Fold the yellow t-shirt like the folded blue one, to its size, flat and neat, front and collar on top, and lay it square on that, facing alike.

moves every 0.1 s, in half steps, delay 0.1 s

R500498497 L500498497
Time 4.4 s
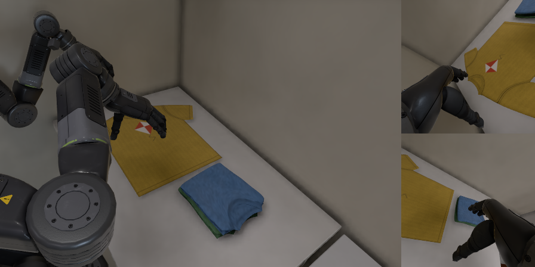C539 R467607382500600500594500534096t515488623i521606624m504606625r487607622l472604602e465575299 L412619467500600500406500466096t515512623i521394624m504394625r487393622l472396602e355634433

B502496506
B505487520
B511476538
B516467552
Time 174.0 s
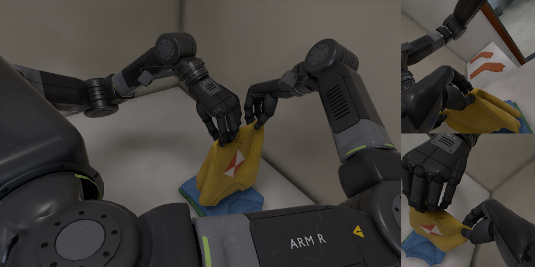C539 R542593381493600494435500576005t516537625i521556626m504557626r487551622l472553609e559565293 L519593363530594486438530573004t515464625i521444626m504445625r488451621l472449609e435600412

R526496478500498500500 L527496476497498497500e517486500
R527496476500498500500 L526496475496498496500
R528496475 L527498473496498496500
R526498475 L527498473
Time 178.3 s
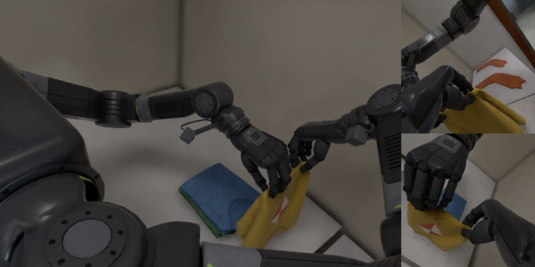C539 R565605358496600491433504574005t516537625i521556626m504557626r487551622l472553609e560568276 L543605339539589477440544567004t515464625i521444626m504445625r488451621l472449609e448603399

R490518507 L490518507
R487520510497500497500 L487520510
R484522513 L484522513499500499500
R481520518 L483520517
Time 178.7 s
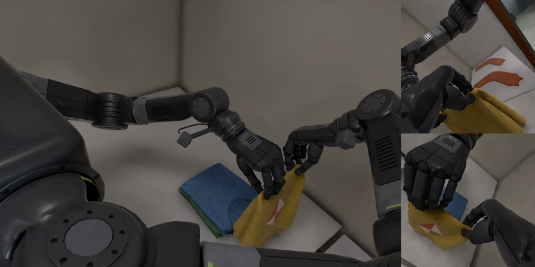C539 R564609360497599490433506574005t516537625i521556626m504557626r487551622l472553609e560570277 L541609341539589477440544567004t515464625i521444626m504445625r488451621l472449609e444606400

R480518520499500499500 L481518518497500497500
R480514520499500496500 L480514520
R477512520497500494500 L479512521
R476508521496500496500 L477510522499500499500
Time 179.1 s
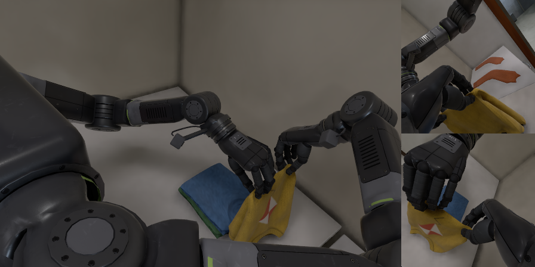C539 R560613364499599488433508574005t516537625i521556626m504557626r487551622l472553609e560572281 L538613345540588475441546566004t515464625i521444626m504445625r488451621l472449609e439609402

R477506522496500496500 L477508522
R479506524 L477506522499500499500
R476506524497500497500 L477506522499500499500
R474508522496500496500 L476508524499500499500
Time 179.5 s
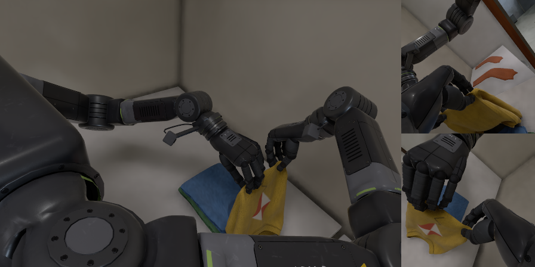C539 R556615369501599486434512574005t516537625i521556626m504557626r487551622l472553609e559572285 L534615350541587475441547566004t515464625i521444626m504445625r488451621l472449609e433611404

R477506522496500496500e497496523 L477508522499500499500
R477506522e498492524 L477508522499500499500
R476506524497500497500e496498524 L477508522499500499500
R477508522 L477506522497500497500
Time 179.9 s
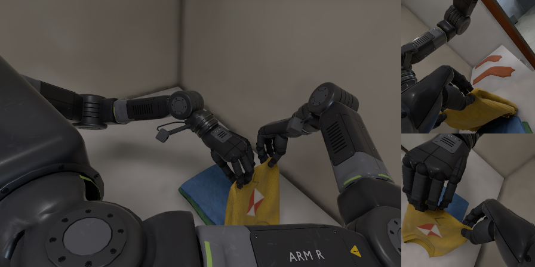C539 R552617374504598483434515574005t516537625i521556626m504557626r487551622l472553609e559572290 L529617355542587474442548565004t515464625i521444626m504445625r488451621l472449609e427612406

R477508522497500497500 L477508522
R477510522497500497500 L477510520497500497500
R476510521497500497500 L479512521
R477512520496500496500 L479512521497500497500
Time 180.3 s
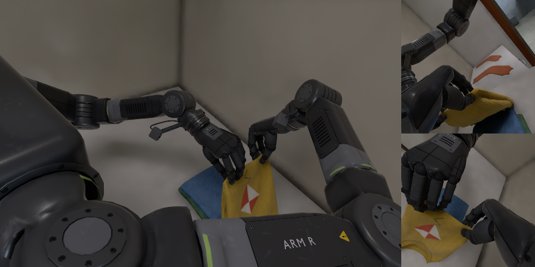C539 R547620378505598481434518573005t516537625i521556626m504557626r487551622l472553609e557573296 L525619359544585472442550564004t515464625i521444626m504445625r488451621l472449609e421614408

R480512520496500496500 L479512521
R480512520496500496500 L480512520497500497500
R480512520496500496500 L481514518
R480512517 L482514515499500499500
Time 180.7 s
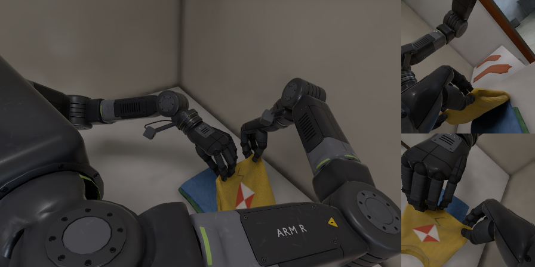C539 R544623383508597477435522572005t516537625i521556626m504557626r487551622l472553609e555573301 L522622363545584471443553563004t515464625i521444626m504445625r488451621l472449609e415615408

R484510515499500496500 L484512515499500499500
R489510511499500496500 L487510513497500497500
R490506510497500497500 L489508508
R491506506 L491506506
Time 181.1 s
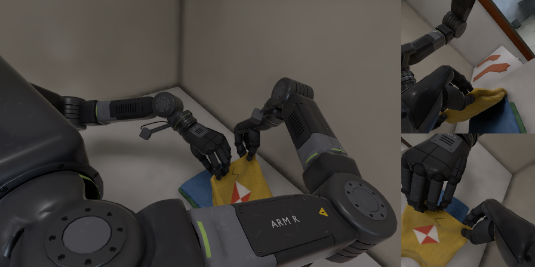C539 R541625385510596476435525572005t516537625i521556626m504557626r487551622l472553609e554574305 L519625366546583469444554563004t515464625i521444626m504445625r488451621l472449609e411617408

R491504506499500499500 L493504504
hold
hold
hold
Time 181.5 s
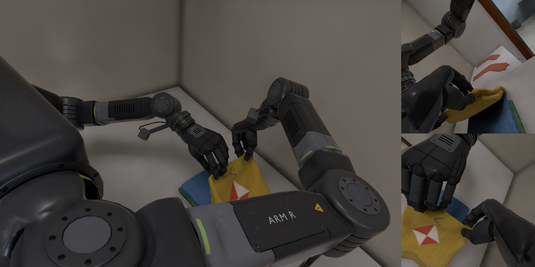C539 R541626386511596475436526572005t516537625i521556626m504557626r487551622l472553609e554574306 L518626367546583469444554563004t515464625i521444626m504445625r488451621l472449609e410617408

hold
hold
L500498497
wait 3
R496500501 L496500501499500499500
R493502504499500499500 L494502506
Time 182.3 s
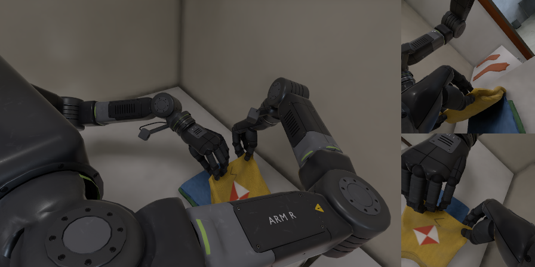C539 R541626386511596475436526572005t516537625i521556626m504557626r487551622l472553609e553574306 L519626367546583469444554563004t515464625i521444626m504445625r488451621l472449609e410617408

R490504507497500497500 L491506508499500499500
R487506510497500497500 L489508511499500499500
R484510513497500497500 L484512513497500497500
R483514517496500496500 L482514515
